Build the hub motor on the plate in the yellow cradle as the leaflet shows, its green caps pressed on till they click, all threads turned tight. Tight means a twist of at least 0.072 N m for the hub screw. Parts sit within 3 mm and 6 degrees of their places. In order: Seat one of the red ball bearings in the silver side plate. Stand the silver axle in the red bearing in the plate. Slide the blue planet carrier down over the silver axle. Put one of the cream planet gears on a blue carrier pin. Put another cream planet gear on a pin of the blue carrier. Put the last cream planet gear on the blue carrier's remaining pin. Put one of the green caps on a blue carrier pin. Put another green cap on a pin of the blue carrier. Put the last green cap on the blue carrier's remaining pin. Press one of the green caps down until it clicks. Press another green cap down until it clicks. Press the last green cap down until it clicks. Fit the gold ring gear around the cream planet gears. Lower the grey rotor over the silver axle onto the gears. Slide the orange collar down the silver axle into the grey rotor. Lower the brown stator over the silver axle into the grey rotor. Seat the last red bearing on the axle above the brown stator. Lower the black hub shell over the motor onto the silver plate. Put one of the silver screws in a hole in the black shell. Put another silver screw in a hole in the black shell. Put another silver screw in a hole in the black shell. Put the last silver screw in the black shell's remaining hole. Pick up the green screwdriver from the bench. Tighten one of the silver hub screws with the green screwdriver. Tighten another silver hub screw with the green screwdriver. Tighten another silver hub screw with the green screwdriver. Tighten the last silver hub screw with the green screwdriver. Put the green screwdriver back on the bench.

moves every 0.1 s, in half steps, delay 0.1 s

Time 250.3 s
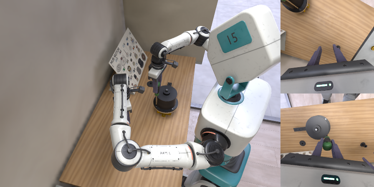C549 R511708437500600500452500412033e570653481 L469711392500600500525500403050e477654318

R500514500500506500500
R500512500500530500500
R500504500500558500500e504488499
R499504502500584500500
R499504502500602500500
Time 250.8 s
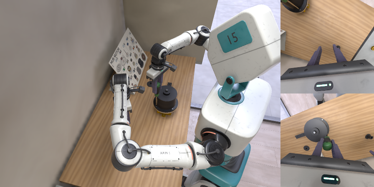C549 R511709437500600500427500432033e571652481 L469711392500600500525500403050e477653318

R499504502500608500500e507480496
R499504502500610500500
R499504502500610500500
R500504500500610500500
R500504500500610500500e508474492
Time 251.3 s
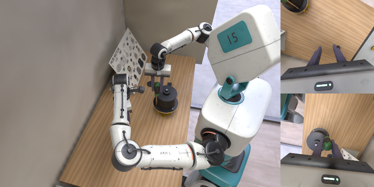C549 R511709437500600500404500527033e572647480 L469711392500600500525500403050e477654318

R502504501500608500500
R502504501502608501500
R502504501500610500500
R500504500500610500500
R500504500500610500500e509470484
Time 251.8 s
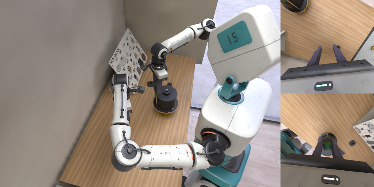C549 R511709437500600499475501597033e575641478 L469711392500600500525500403050e477653318

R500504500502610501500
R500504500502610501500
R500504500500608500500
R500504500500608500500
R501504498502610499500e505468472
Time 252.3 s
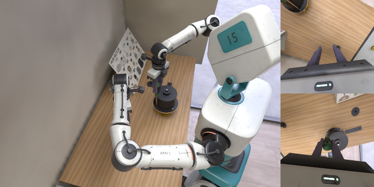C549 R511709437500600499571501570033e577634474 L469711392500600500525500403050e477654318

R501504498502610499500
R500504500500608500500
R500504500500606500500
R498504499501592498500
R498504499501574498500e502478471
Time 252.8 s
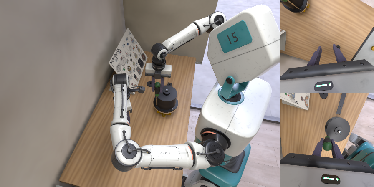C549 R511709436500600500597500476033e579626467 L469711392500600500525500403050e477654318

R500504500500542500500
hold
hold
hold
R500496500
R500488500500494500500
